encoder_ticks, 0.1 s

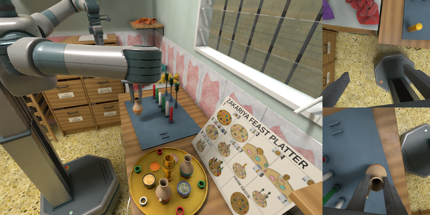R joints 93 48 -104 128 -97 79 25, 474 -218 151, 1 1 -100, -82 58 0, 31. L joints 114 47 -96 135 -71 87 -93, 415 196 325, 0 0 -100, 0 -100 0, 128. Torso joints 807. Base. Camera 204 -938 633, 42 70 -57, 86 -51 0
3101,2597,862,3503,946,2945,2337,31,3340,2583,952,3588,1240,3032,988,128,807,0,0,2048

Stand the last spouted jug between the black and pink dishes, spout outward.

3107,2715,846,3525,941,2948,2108,0,3336,2583,949,3590,1233,3030,991,128,811,0,0,2048
